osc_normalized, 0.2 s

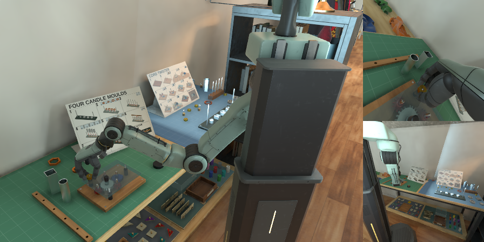R 92 685 76, -1 0 -100, 20 98 0, 16, tips 19 38 148, 31 73 150, 8 74 149, -13 52 67. Base. Camera -801 357 821, 88 -5 -47, -4 -100 3

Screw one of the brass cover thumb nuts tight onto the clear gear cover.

[-0.003, 0.001, -0.001, 0.001, 0.000, -0.447, 0.97, 0.000, 0.000, 0.000, 0.000, 0.000, 0.000, 0.005, 0.007, 0.007, 0.000, 0.000, 0.000, 0.000, 0.000, 0.000]
